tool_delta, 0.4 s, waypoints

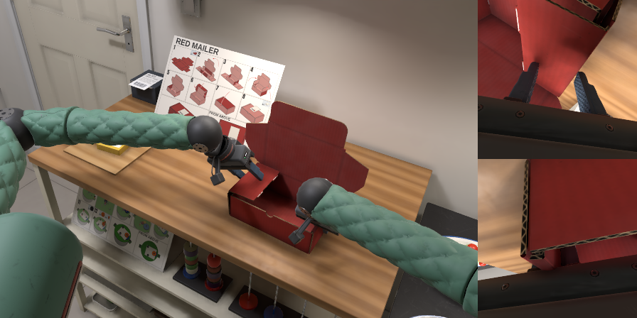R 248 792 755, 27 87 42, -84 0 54, 9. L 60 728 877, 58 78 23, -77 42 49, 51. Base. Camera 817, 2 61 79, 100 -4 0

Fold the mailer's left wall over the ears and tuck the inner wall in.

R503499509500497500499 L511503520483500510485 B500500500
